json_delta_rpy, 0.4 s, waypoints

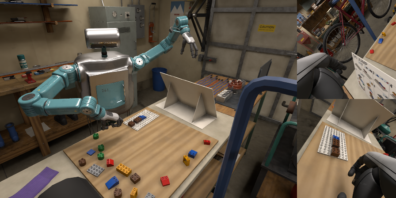R 428 -110 80, -16 3 -99, 16 99 0, 26, tips 16 18 107, 16 75 107, 6 43 74. L 347 478 407, 0 0 -100, -100 0 0, 96, tips 15 12 123, 21 -106 124, 4 -106 125. Base. Camera 1198 -352 657, -76 47 -45, 52 85 1

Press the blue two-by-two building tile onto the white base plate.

{"right": {"position": {"x": 35.0, "y": -99.8, "z": 2.9}, "rotation": {"roll": 0.7, "pitch": 3.7, "yaw": 26.2}, "thumb": {"thumb_x": 0.1, "thumb_y": -0.3, "thumb_z": 0.2}, "index": {"index_x": -0.2, "index_y": 0.2, "index_z": 0.0}, "middle": {"middle_x": 0.2, "middle_y": 0.0, "middle_z": 0.1}}, "left": {"position": {"x": 0.2, "y": 0.1, "z": -0.3}, "rotation": {"roll": 0.0, "pitch": -0.1, "yaw": 0.0}}, "base": {"forward": 0.0, "left": 0.1, "turn_left": 0.0}}
